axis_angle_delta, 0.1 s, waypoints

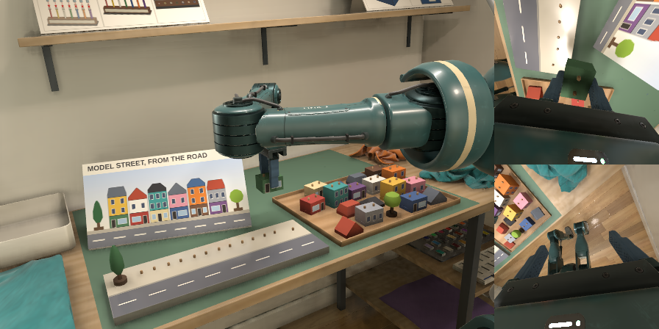R 347 -262 1098, 1 12 -99, -12 -99 -12, 110. L 379 435 922, 0 1 -100, 97 22 0, 43. Base. Camera -556 619 1290, 94 -13 -32, -16 -98 -7

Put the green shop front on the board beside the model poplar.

right position: 0.0 0.0 0.0; rotation: -0.99 0.09 0.08 0.3
left position: -3.5 4.7 0.1; rotation: -0.12 0.37 -0.92 1.4; gripper: 3.3
base: 0.0 0.0 0.0
